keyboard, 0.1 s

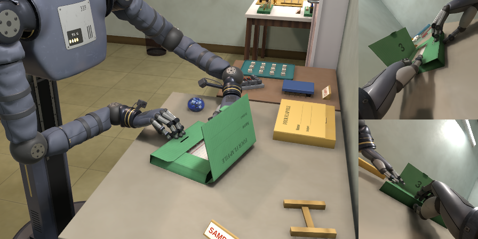R -5 609 1096, 72 57 -40, 48 -82 -32, 15, tips 15 37 122, 21 66 127, 4 68 126, -12 66 122, -27 58 109. L 147 645 1160, -5 91 -40, 12 40 91, 6, tips 65 -95 80, 22 -77 104, 4 -154 102, -18 -145 97, -40 -123 85. Base. Camera 1392, 0 45 89, 100 0 0

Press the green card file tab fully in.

R> x14 L> d2 r2 w3
